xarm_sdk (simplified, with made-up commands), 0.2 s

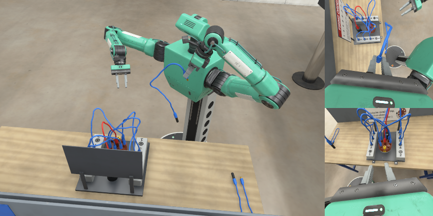R 469 -181 313, 42 60 -68, 82 -58 -1, 34. L 425 246 593, 18 -38 -91, -89 -45 1, 15. Base. Camera 1186 820 1219, -55 -51 -66, -71 71 4
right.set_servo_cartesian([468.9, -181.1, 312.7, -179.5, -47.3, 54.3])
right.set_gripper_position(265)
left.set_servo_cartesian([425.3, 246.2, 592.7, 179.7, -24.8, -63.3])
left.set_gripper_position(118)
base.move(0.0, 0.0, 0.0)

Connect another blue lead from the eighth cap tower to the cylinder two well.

right.set_servo_cartesian([468.6, -181.7, 313.0, -179.5, -47.3, 54.3])
left.set_servo_cartesian([439.9, 192.7, 604.2, 179.6, -25.3, -63.6])
left.set_gripper_position(0)
